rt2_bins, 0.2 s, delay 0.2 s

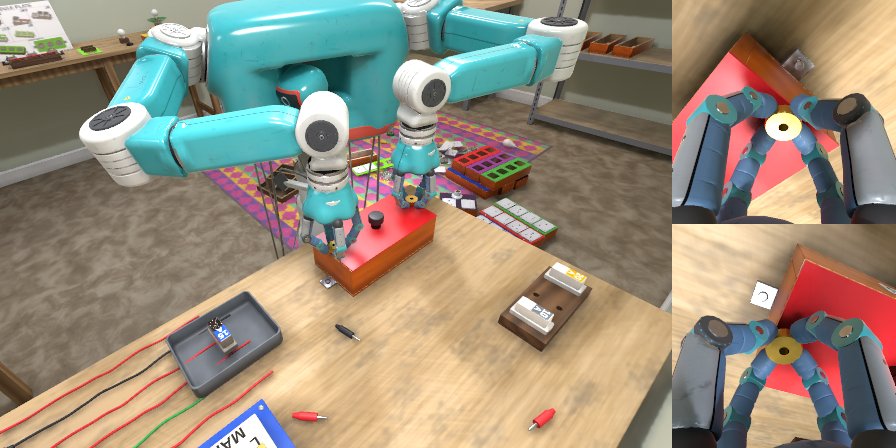R 473 -85 76, -1 1 -100, 1 100 1, 17, tips 0 -15 121, 15 0 121, 0 15 121, -15 0 121. L 401 93 76, 0 0 -100, -37 93 0, 18, tips 0 15 123, 16 0 122, 0 -16 123, -16 0 122. Base. Camera 914 -197 481, -76 20 -62, 30 95 -6

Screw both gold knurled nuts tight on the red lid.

0 128 128 128 127 127 132 254 128 104 146 158 128 157 128 159 156 98 128 157 128 128 127 128 128 132 243 128 146 139 150 129 144 130 104 146 105 129 146 128 128 128
